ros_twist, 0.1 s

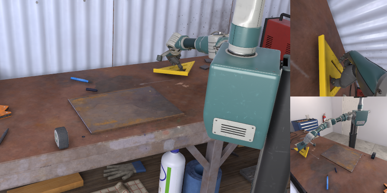R 403 -834 43, -38 -39 -84, 73 -69 -1, 38, tips 15 11 124, 15 85 125, 6 43 65, -9 41 57, -21 41 52. Camera 2 929 737, 28 -86 -44, -94 -33 6

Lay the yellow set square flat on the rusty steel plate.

twist: {linear: {x: -0.002, y: -0.001, z: 0.006}, angular: {x: 0.00, y: 0.00, z: 0.00}}
gripper: {position: 0.023}
thumb: {thumb_x: 0.000, thumb_y: 0.000, thumb_z: 0.000}
index: {index_x: 0.000, index_y: 0.000, index_z: 0.000}
middle: {middle_x: 0.000, middle_y: 0.000, middle_z: 0.000}
ring: {ring_x: 0.000, ring_y: 0.000, ring_z: 0.000}
little: {little_x: 0.000, little_y: 0.000, little_z: 0.000}
